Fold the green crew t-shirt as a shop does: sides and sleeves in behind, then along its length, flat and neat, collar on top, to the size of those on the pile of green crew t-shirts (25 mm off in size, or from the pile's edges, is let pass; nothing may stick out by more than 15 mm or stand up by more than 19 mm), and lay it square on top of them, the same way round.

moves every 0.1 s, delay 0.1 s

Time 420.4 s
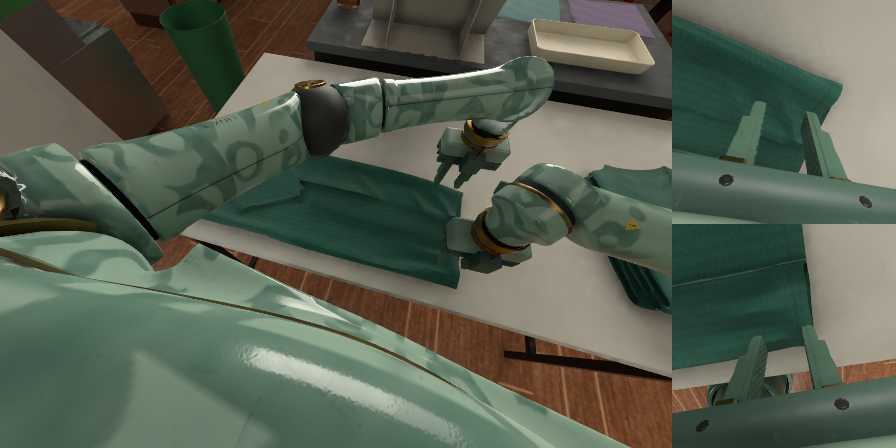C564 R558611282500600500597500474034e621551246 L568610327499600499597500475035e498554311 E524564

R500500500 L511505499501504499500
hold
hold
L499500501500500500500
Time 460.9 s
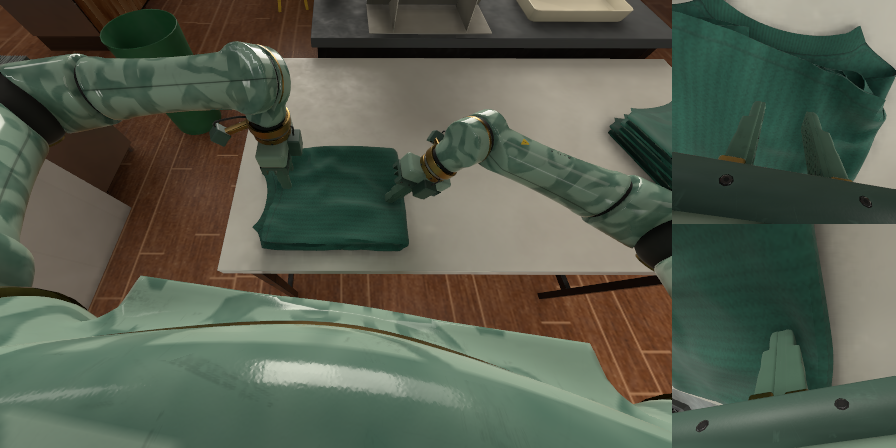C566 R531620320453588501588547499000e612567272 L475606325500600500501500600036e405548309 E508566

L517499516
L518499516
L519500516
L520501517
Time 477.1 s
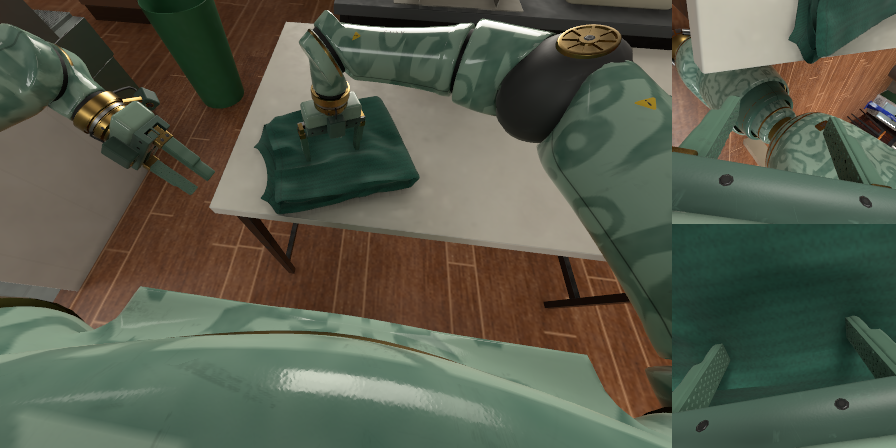C566 R497607344500600500594500534110e553537300 L440588307562573470574433490080e366546263 E508566

R500501500500486500500
R500501500500486500500
R500500499500485500500
R500501499500485500500
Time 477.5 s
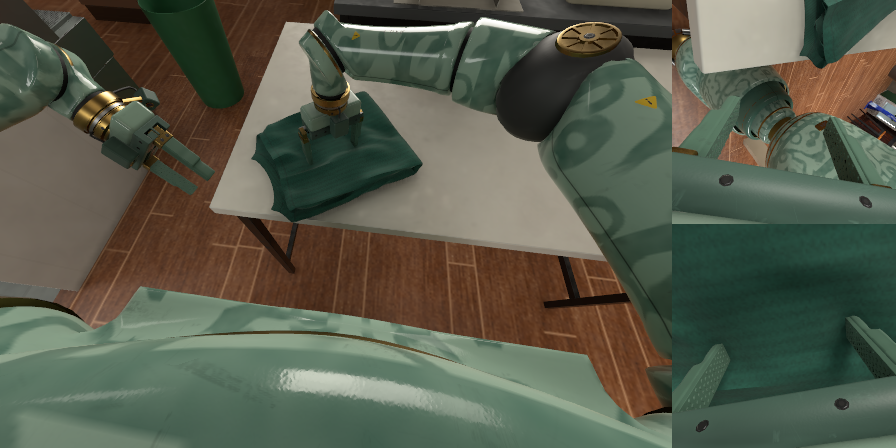C566 R497607344500600500586500552110e553537300 L440588307562573470574433490080e366546263 E508566

R500501499500485500500
R500501497500485500500
R500501496500485500500
R500501495500486500500
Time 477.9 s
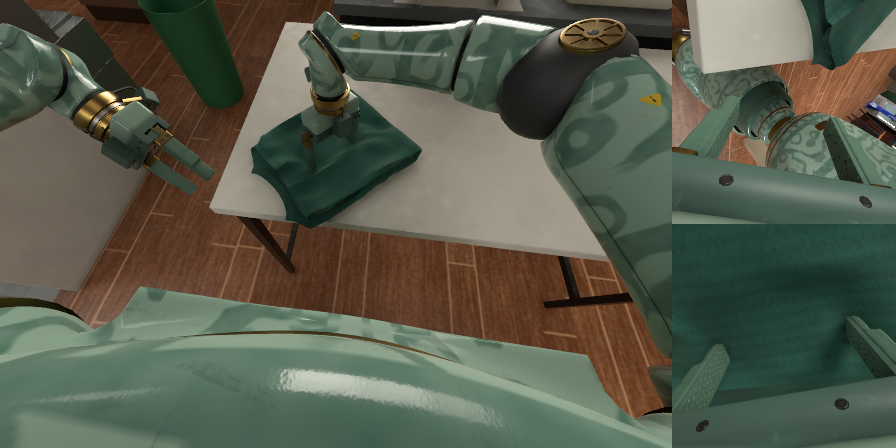C566 R497607343500600500573500568110e553536300 L440588307562573470574433490080e366546263 E508566

R499501493500486500500
R499501492499486500500
R498501491499486500500
R498501491500486500500
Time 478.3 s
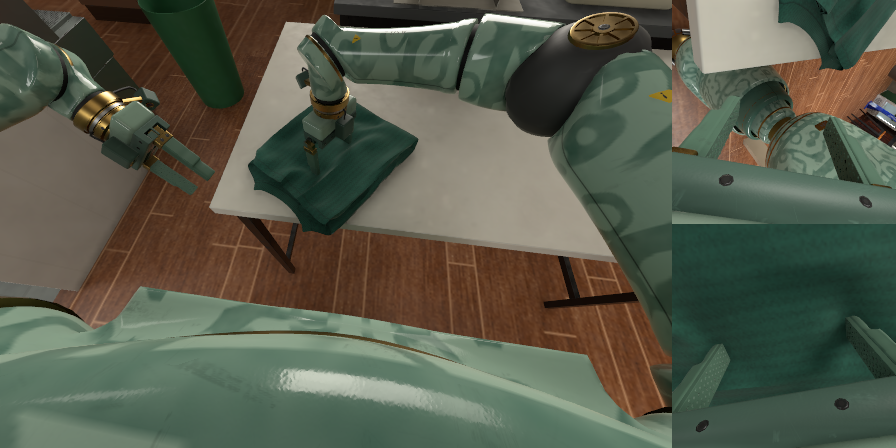C566 R496607340500600500558500581110e555535300 L440588307562573470574433490080e366546263 E508566

R498501490500487500500
R499501489500487500500
R499501489499488500500
R499501488499488500500
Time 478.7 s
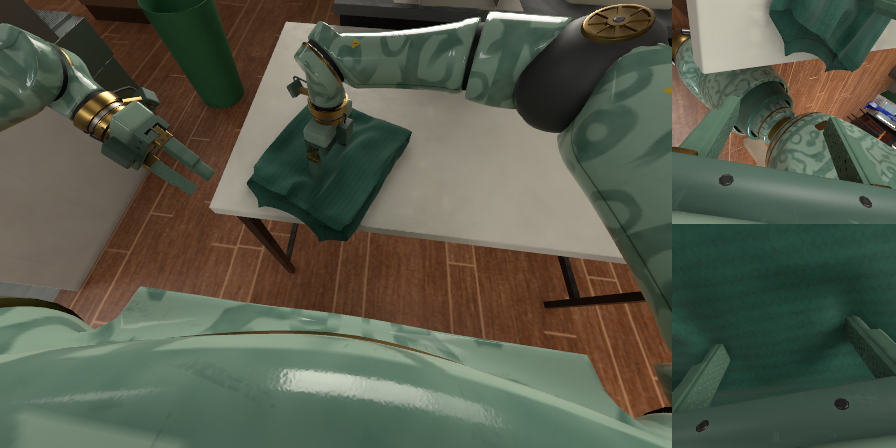C566 R496607337500600500543499590110e557534300 L440588307562573470574433490080e366546263 E508566

R498501488499489500500
R498501489500489500500
R498501489500490501500
R499501489500491501500
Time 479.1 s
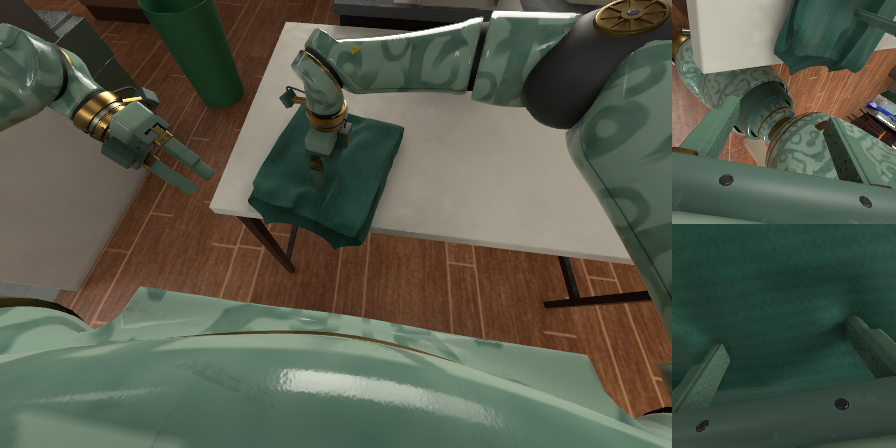C566 R495607332500600501527499596110e558533300 L440588307562573470574433490080e366546263 E508566

R499501489499491500500
R498501490499492500500
R498501490499493500500
R499501491500493500500
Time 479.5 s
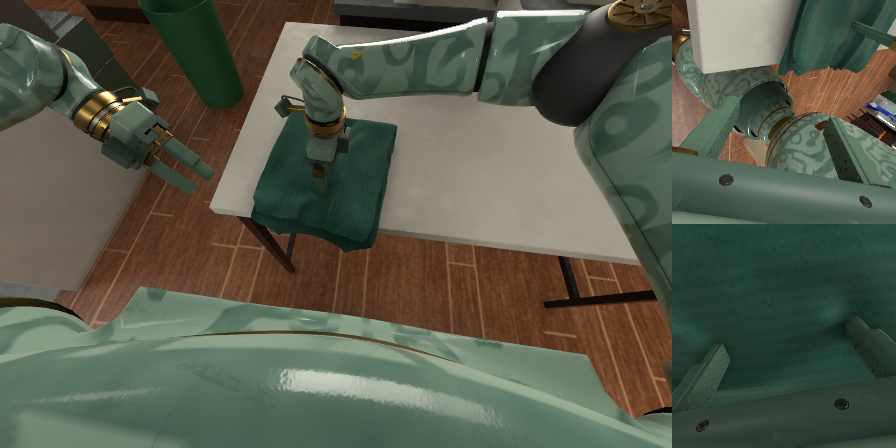C566 R495607328500600500518500598110e559532300 L440588307562573470574433490080e366546263 E508566

R499501493500495500500
hold
R500501498
hold
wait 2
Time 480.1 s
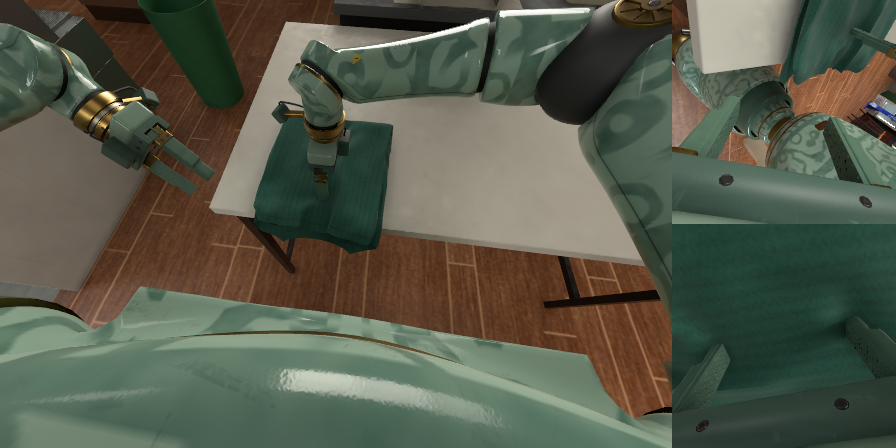C566 R495607327500600500514500599110e560532300 L440588307562573470574433490080e366546263 E508566

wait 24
R500501498
R499501496500499500500
R499501494500498500500
R499501493499498500500
R499501493499498500500
